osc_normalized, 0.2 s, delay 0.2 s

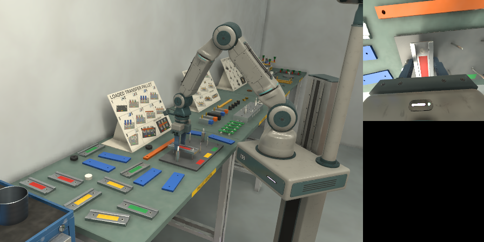R 359 -313 67, 0 0 -100, -77 -64 0, 52. Base. Camera 944 1000 691, -38 -86 -33, -92 39 7

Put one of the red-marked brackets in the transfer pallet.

[0.000, -0.003, -0.033, 0.000, 0.000, 0.000, 0.25, 0.000, 0.000, 0.000]
